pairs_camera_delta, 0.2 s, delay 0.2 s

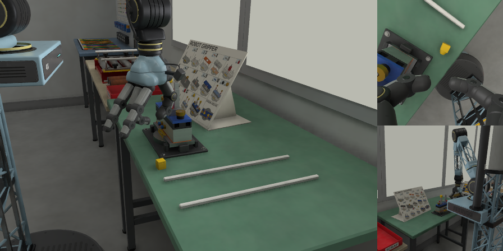R -95 -14 845, 0 93 38, -63 29 -72, 28, tips 0 -27 158, 30 124 157, 0 24 160, -30 124 157. Base. Camera 423, 1 -93 -36

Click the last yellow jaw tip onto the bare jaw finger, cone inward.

position x=+19 y=+76 z=+0 rotation rx=-1.0 ry=+19.6 rz=+8.6 grip=-1 thumb thumb_x=+0 thumb_y=+1 thumb_z=+0 index index_x=+0 index_y=+0 index_z=+0 middle middle_x=+0 middle_y=+0 middle_z=+0 ring ring_x=+0 ring_y=+0 ring_z=+0 | base forward=+0 left=+0 turn_left=+0.0
